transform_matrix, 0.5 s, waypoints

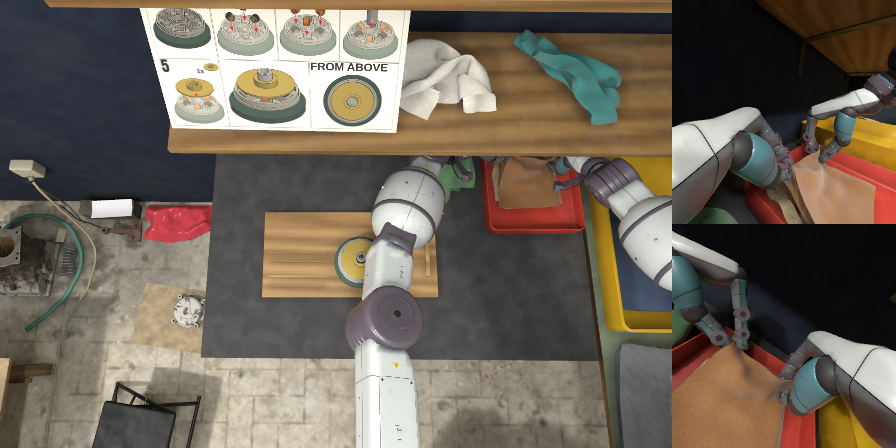R 1031 -80 50, 8 2 -100, 98 20 8, 0, tips 21 51 151, 30 69 154, 6 68 152. L 1028 40 65, 3 -73 -68, -88 31 -37, 0, tips 22 -47 154, 30 -64 155, 6 -60 154. Base. Camera 458 383 1209, 25 5 -97, 19 -98 0
right matrix: -0.196 0.977 0.082 1.031 0.981 0.196 0.015 -0.080 -0.001 0.084 -0.997 0.050; gripper: 0.000; thumb: 0.021 0.051 0.151; index: 0.030 0.069 0.154; middle: 0.006 0.068 0.152
left matrix: -0.477 -0.879 0.028 1.028 -0.610 0.307 -0.731 0.040 0.633 -0.366 -0.682 0.065; gripper: 0.000; thumb: 0.022 -0.047 0.154; index: 0.030 -0.064 0.155; middle: 0.006 -0.060 0.154
base: 0.000 0.000 0.000

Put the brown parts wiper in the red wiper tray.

right matrix: -0.196 0.971 0.135 1.038 0.981 0.194 0.025 -0.078 -0.002 0.137 -0.991 0.051; gripper: 0.010; thumb: 0.021 0.041 0.154; index: 0.030 0.075 0.155; middle: 0.006 0.075 0.155
left matrix: -0.478 -0.878 0.030 1.027 -0.611 0.307 -0.730 0.041 0.632 -0.367 -0.683 0.065; thumb: 0.024 -0.071 0.145; index: 0.029 -0.048 0.148; middle: 0.006 -0.053 0.151
